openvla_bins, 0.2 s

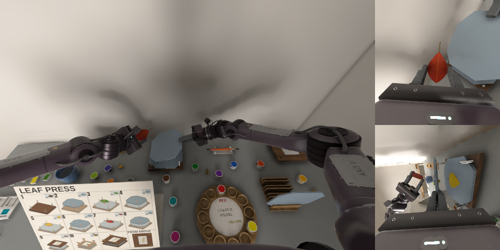R -30 77 708, -93 27 24, 36 62 70, 4. L -226 50 690, 21 -13 97, 53 85 0, 51. Base. Camera 711, 0 -68 -74

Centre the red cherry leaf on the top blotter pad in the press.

126 137 136 128 128 128 0 128 128 128 128 128 128 117 128 128 128
